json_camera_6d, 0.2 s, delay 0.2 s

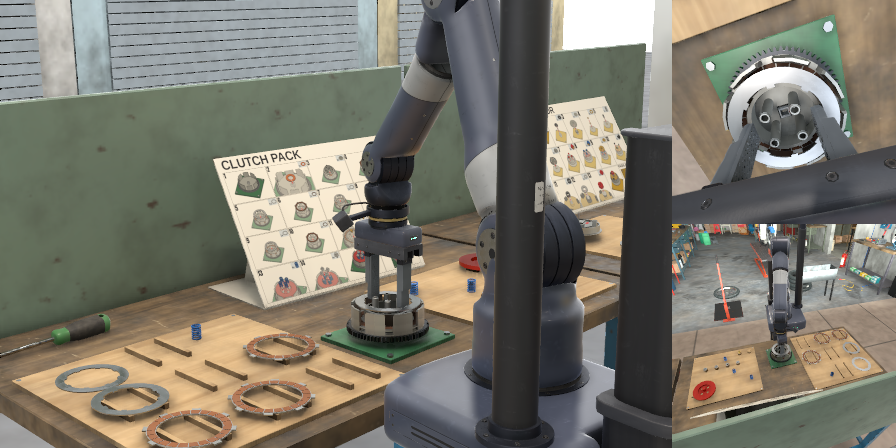R 86 118 1586, 1 97 23, -70 -15 70, 55. Base. Camera 1422, -2 -97 -23
{"arm": {"position": [0.086, 0.118, 1.586], "rotation": [-0.718, 0.167, -0.676, -0.696, -0.153, 0.701], "gripper": 0.055}, "base": [0.000, 0.000, 0.000]}

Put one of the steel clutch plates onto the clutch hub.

{"arm": {"position": [0.086, 0.126, 1.589], "rotation": [-0.718, 0.169, -0.676, -0.696, -0.153, 0.701], "gripper": 0.058}, "base": [0.000, 0.000, 0.000]}
